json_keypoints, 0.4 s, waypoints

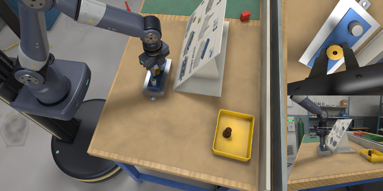R 508 138 930, 0 0 -100, 59 81 0, 30. Base. Camera 694 -374 1678, -24 45 -86, 96 24 -15
{"arm": {"points": [508.6, 138.1, 1050.2, 493.5, 118.0, 930.2, 523.2, 158.5, 930.2]}, "base": [0.0, 0.0, 0.000]}

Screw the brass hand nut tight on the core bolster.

{"arm": {"points": [508.3, 139.1, 1049.8, 498.2, 139.1, 929.8, 518.2, 138.7, 929.8]}, "base": [0.1, 0.0, 0.000]}
